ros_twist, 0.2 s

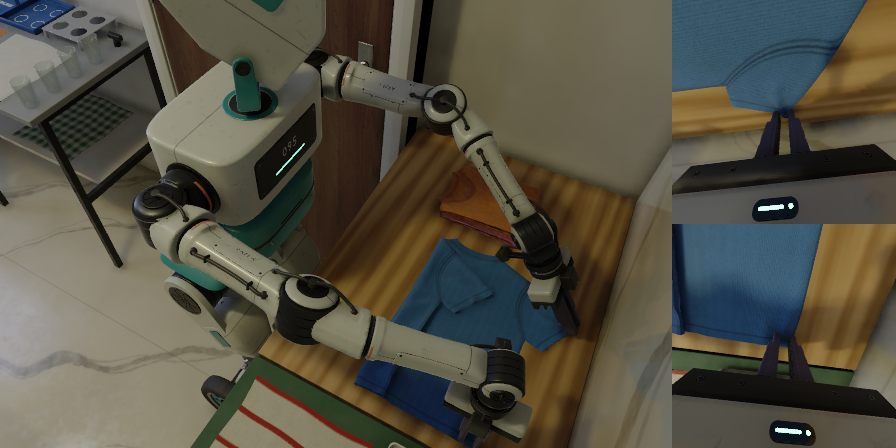R 649 -209 15, 1 0 -100, 100 1 1, 15. L 748 108 19, 55 0 -83, -1 100 -1, 14. Base. Camera 606 -618 1013, -32 56 -77, 87 50 -1

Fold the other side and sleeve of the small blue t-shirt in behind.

right_twist: {linear: {x: -0.012, y: 0.001, z: 0.000}, angular: {x: 0.00, y: 0.00, z: 0.00}}
right_gripper: {position: 0.012}
left_twist: {linear: {x: 0.002, y: 0.005, z: -0.005}, angular: {x: 0.03, y: 0.01, z: 0.00}}
left_gripper: {position: 0.011}
cmd_vel: {linear: {x: 0.000, y: 0.000}, angular: {z: 0.00}}
